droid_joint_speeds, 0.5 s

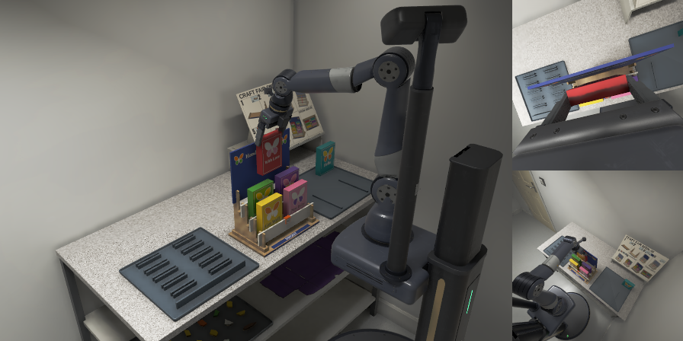R joints -16 11 89 -7 61 18, 488 97 1171, 34 -1 -94, -1 -100 1, 99. Torso joints 548. Base. Camera -543 1163 1821, 64 -62 -46, -70 -71 -2

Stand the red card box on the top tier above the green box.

[-0.27, 0.21, -0.07, -0.11, -0.09, 0.32, 0.18, 0.000, 0.000, 0.000, 0.000]
